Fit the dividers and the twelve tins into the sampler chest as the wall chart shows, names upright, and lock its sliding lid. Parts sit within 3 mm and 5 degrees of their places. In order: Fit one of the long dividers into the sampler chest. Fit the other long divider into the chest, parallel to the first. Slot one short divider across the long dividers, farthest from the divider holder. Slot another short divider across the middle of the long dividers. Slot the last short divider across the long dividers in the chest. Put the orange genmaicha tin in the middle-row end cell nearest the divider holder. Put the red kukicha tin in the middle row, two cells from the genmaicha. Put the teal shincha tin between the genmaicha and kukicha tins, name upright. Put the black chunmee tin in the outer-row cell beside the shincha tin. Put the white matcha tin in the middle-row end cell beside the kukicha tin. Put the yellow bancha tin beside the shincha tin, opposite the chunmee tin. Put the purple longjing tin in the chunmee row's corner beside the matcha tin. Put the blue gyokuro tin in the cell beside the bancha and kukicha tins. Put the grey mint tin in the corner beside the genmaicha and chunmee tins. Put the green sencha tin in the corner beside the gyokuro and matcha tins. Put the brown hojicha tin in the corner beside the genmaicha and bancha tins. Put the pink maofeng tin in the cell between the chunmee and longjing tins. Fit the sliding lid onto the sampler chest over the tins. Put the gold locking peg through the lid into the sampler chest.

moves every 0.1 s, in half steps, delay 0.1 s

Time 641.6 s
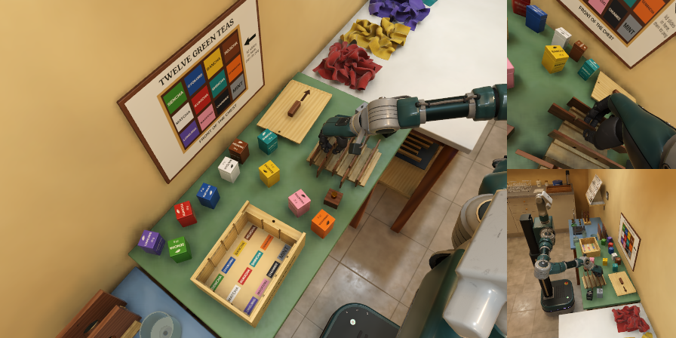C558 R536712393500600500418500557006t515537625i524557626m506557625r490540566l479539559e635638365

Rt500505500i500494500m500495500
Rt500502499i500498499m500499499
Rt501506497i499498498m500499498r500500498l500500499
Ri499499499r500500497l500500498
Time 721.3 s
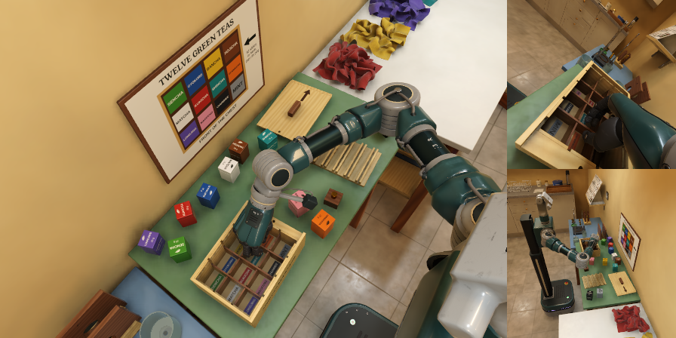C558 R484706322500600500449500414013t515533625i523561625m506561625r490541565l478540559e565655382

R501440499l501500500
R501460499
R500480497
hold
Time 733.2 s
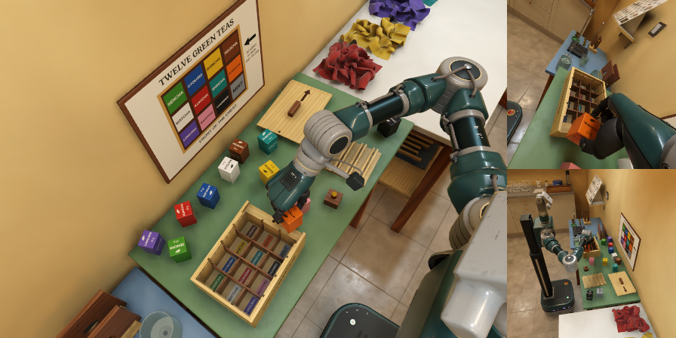C558 R501684331500600500415500448025t515519624i515573625m506545563r490542556l478542551e593643383

R459500485501594501500
R458500487502594504500
R458500487502594504500
R461500487500588503500
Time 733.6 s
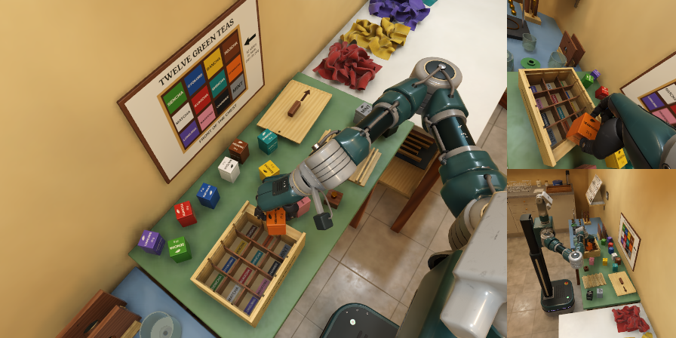C558 R493684329499600500400499509025t515519624i515573625m506545563r490542556l478542551e581643384

R468500488501572501500
R478500491503552500500
R490500494503528500500
R497502497501512501500
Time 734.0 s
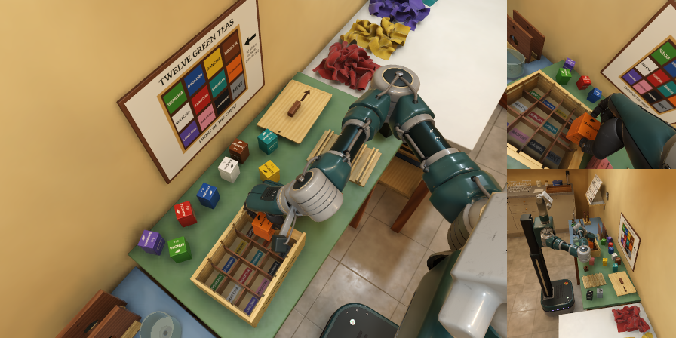C558 R487684328498600500415498552025t515519624i515573625m506545563r490542556l478542551e560643382

hold
hold
R498498496501500499500
hold
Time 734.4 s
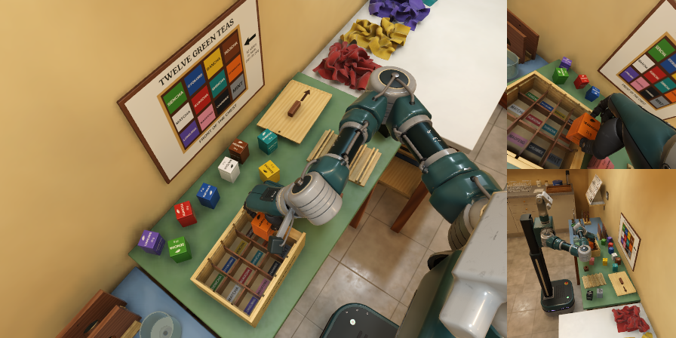C558 R487684328498600501416498554025t515519624i515573625m506545563r490542556l478542551e558644381

hold
R503500497
hold
hold
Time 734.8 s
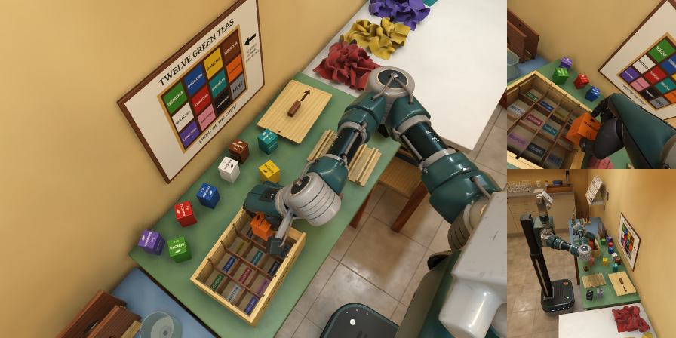C558 R487684327498600501416498555025t515519624i515573625m506545563r490542556l478542551e557644381

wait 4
R500504497
R500514497501500499500
R500532497
R500548497e504522498
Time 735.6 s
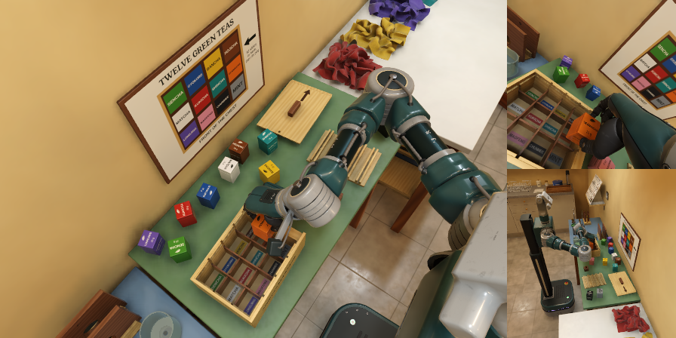C558 R487686328499600502416498555025t515519624i515573625m506545563r490542556l478542551e557644381

R500560497e507524501
R500562497e507532498
R500560497e508532500
R500556497t500509499i501491499
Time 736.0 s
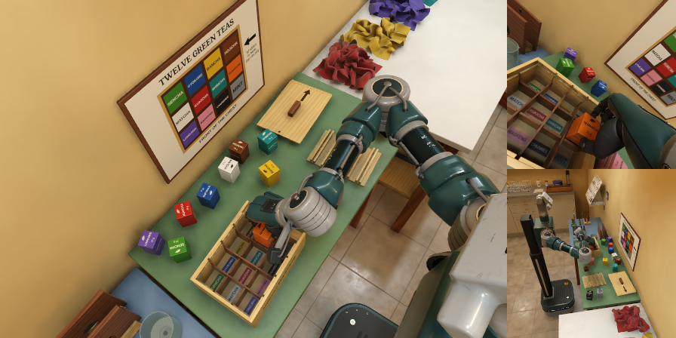C558 R487698327499600501416499554025t515519624i515573625m506545563r490542556l478542551e557650381

R501542499t500503500i500497500
R501524499t500499500i500501500
R500508497t500499500i500501500
Rt500498500i500502500
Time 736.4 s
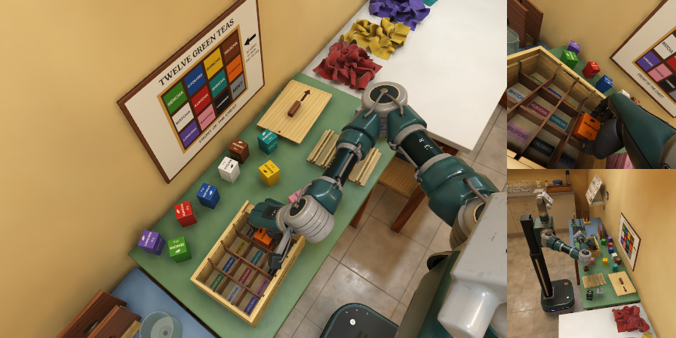C558 R487705328499600501416499554027t515518625i515575626m506545563r490542556l478542551e558654380

Rt500498500i500502500
Rt500495500i500505500m500499502r500499501l500499501
Rt500495500i500506500m500499506r500497503l500498504
Rm500498507r500499506l500499503
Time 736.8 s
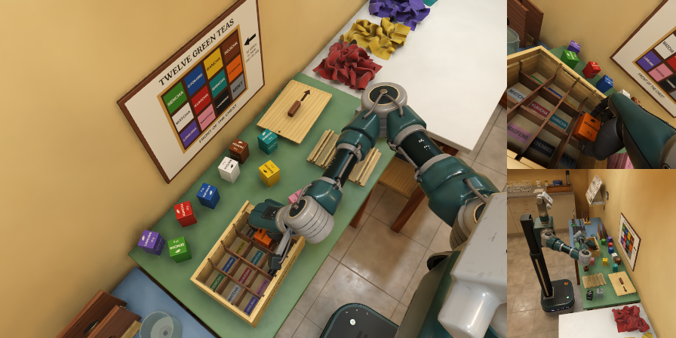C558 R487705327499600501416498554032t515514625i514579626m506544564r490541557l478541552e558655380

Rm500499507r500500505l501498503
R501492499m500500505r500499503l501499504
R501478499m500501504r500500502
R500462497r500500502l500501503
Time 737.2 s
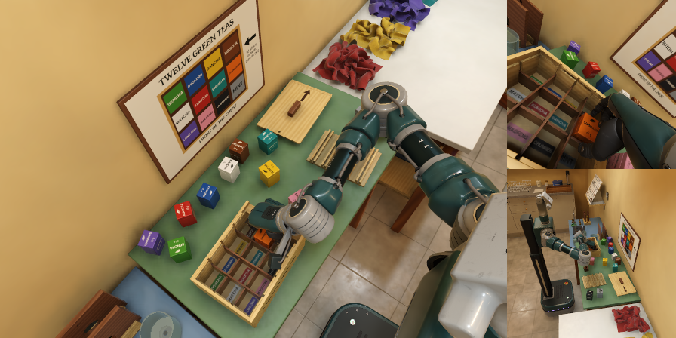C558 R487704327499600501416498554036t515512625i514582626m506543573r490540563l479539557e558654380

R500448497r500500502l500500502
R490452499500504500500r500500502
R473470506500510500500
R444490517500520500500
